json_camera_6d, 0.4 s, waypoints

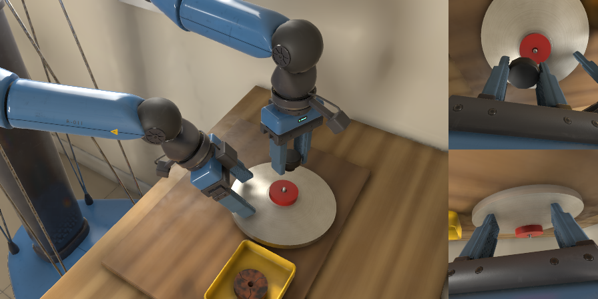R 38 80 763, 64 56 53, 0 -69 73, 75. L 117 19 736, 6 75 66, -85 39 -36, 40. Base. Camera 627, 0 -73 -69
{"right": {"position": [0.038, 0.080, 0.763], "rotation": [-0.769, 0.464, 0.441, 0.001, -0.688, 0.726], "gripper": 0.075}, "left": {"position": [0.117, 0.019, 0.736], "rotation": [0.527, 0.536, -0.660, -0.848, 0.385, -0.364], "gripper": 0.040}, "base": [0.000, 0.000, 0.000]}

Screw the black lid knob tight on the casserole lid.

{"right": {"position": [0.038, 0.086, 0.768], "rotation": [-0.768, 0.464, 0.441, 0.001, -0.688, 0.726], "gripper": 0.075}, "left": {"position": [0.113, 0.033, 0.719], "rotation": [0.530, 0.583, -0.616, -0.848, 0.366, -0.383], "gripper": 0.029}, "base": [0.000, 0.000, 0.000]}
